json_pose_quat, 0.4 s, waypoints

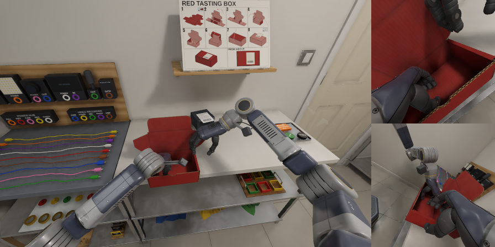R 530 -129 951, -8 22 -97, 6 98 21, 48, tips 15 18 124, 21 80 126, 4 81 126, -12 77 121, -27 79 110. L 533 19 837, 1 -8 -100, -99 13 -2, 27, tips 15 -25 123, 21 -67 125, 4 -67 124, -13 -70 122, -28 -72 109. Base. Head -7 36. Camera 116 -11 1396, 81 -10 -58, -12 -99 0
{"right": {"position": [0.530, -0.129, 0.951], "rotation": [0.044, -0.027, -0.993, -0.108], "gripper": 0.048, "thumb": [0.015, 0.018, 0.124], "index": [0.021, 0.080, 0.126], "middle": [0.004, 0.081, 0.126], "ring": [-0.012, 0.077, 0.121], "little": [-0.027, 0.079, 0.110]}, "left": {"position": [0.533, 0.019, 0.837], "rotation": [0.024, 0.658, -0.752, 0.031], "gripper": 0.027, "thumb": [0.015, -0.025, 0.123], "index": [0.021, -0.067, 0.125], "middle": [0.004, -0.067, 0.124], "ring": [-0.013, -0.070, 0.122], "little": [-0.028, -0.072, 0.109]}, "base": [0.000, 0.000, 0.000], "head": [-0.120, 0.621]}

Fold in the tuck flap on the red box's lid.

{"right": {"position": [0.537, -0.129, 0.986], "rotation": [0.063, -0.094, -0.941, -0.319], "gripper": 0.045, "thumb": [0.015, 0.017, 0.124], "index": [0.021, 0.077, 0.125], "middle": [0.005, 0.077, 0.126]}, "left": {"position": [0.533, 0.019, 0.821], "rotation": [0.023, 0.659, -0.751, 0.031], "gripper": 0.024, "thumb": [0.016, -0.029, 0.124], "middle": [0.004, -0.068, 0.125], "little": [-0.028, -0.071, 0.109]}}
